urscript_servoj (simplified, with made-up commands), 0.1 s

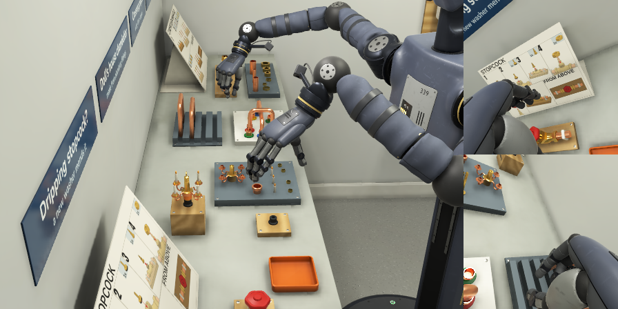R joints 53 100 -69 75 141 -58 -74, 404 -624 155, 8 4 -100, 84 53 9, 8, tips 16 30 125, 15 63 126, 6 43 74, -10 40 66, -21 39 60. L joints 89 39 -63 100 62 -96 53, 589 165 329, 0 0 -100, -100 0 0, 96, tips 15 12 123, 21 -106 124, 4 -106 125, -13 -107 122, -28 -104 102. Torso joints 737. Camera 1033 1106 933, -30 -82 -49, -94 35 -1
right: servoj([0.9302, 1.7527, -1.2046, 1.3152, 2.4641, -1.0120, -1.2880])
right: rq_move(234)
right: set_thumb([0.016, 0.030, 0.125])
right: set_index([0.015, 0.063, 0.126])
right: set_middle([0.006, 0.043, 0.074])
right: set_ring([-0.010, 0.040, 0.066])
right: set_little([-0.021, 0.039, 0.060])
left: servoj([1.5599, 0.6722, -1.0909, 1.7487, 1.0847, -1.6839, 0.9245])
left: rq_move(0)
left: set_thumb([0.015, 0.012, 0.123])
left: set_index([0.021, -0.106, 0.124])
left: set_middle([0.004, -0.106, 0.125])
left: set_ring([-0.013, -0.107, 0.122])
left: set_little([-0.028, -0.104, 0.102])
set_torso([0.737])

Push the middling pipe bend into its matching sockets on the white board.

right: servoj([0.9101, 1.7289, -1.1755, 1.3088, 2.4033, -0.8966, -1.1212])
right: set_thumb([0.015, 0.030, 0.125])
right: set_index([0.015, 0.064, 0.125])
right: set_middle([0.006, 0.044, 0.075])
right: set_ring([-0.010, 0.040, 0.065])
left: servoj([1.5599, 0.6711, -1.0914, 1.7466, 1.0844, -1.6835, 0.9238])
